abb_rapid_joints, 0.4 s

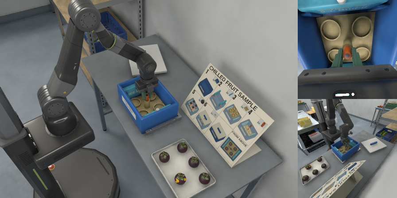R joints 10 37 97 0 47 -92, 488 -138 98, 0 0 -100, 99 -13 0, 21. Torso joints 450. Base. Camera -70 -905 1130, 40 54 -74, 80 -60 0
MoveAbsJ [9.6,36.6,96.6,0.1,46.9,-92.4], vmax, fine, tool0;
g_MoveTo 21.5;
Set_torso [450.1];
Set_base [0.0,0.0,0.0];

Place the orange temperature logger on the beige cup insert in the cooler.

MoveAbsJ [9.6,37.1,96.8,0.0,46.2,-92.4], vmax, fine, tool0;
g_MoveTo 37.5;
Set_base [0.0,-0.1,0.0];
